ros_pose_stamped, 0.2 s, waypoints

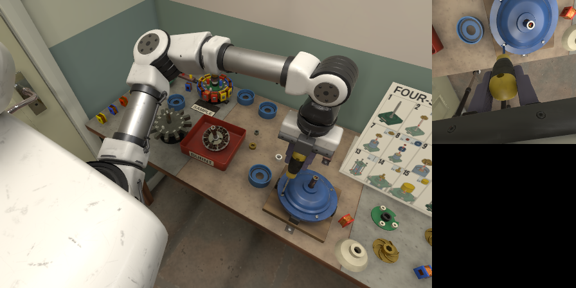R 579 -252 1031, -1 0 -100, 4 -100 -1, 30. Base. Camera 199 -266 1499, 54 34 -77, 53 -85 -1
pose: {position: {x: 0.5793, y: -0.2518, z: 1.0309}, orientation: {x: -1.000, y: -0.020, z: 0.003, w: 0.003}}
gripper: {position: 0.0299}
base: {forward: 0.0000, left: 0.0000, turn_left: 0.000}

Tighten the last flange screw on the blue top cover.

pose: {position: {x: 0.5790, y: -0.2531, z: 1.0299}, orientation: {x: -0.965, y: -0.261, z: 0.003, w: 0.002}}
gripper: {position: 0.0203}
base: {forward: 0.0000, left: 0.0002, turn_left: 0.000}
